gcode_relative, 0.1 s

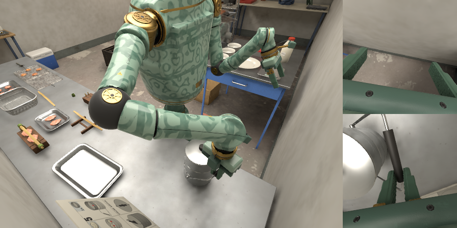R 408 -329 162, 0 0 -100, 97 -24 0, 14. L 450 214 269, 57 1 -82, 0 -100 -1, 110. Base. Camera 481 -663 699, -46 60 -66, 81 59 -2

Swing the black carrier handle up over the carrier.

T1 G91 G1 X-11.0 Y2.5 Z7.1 A0.0 B0.0 C0.0 S12.0
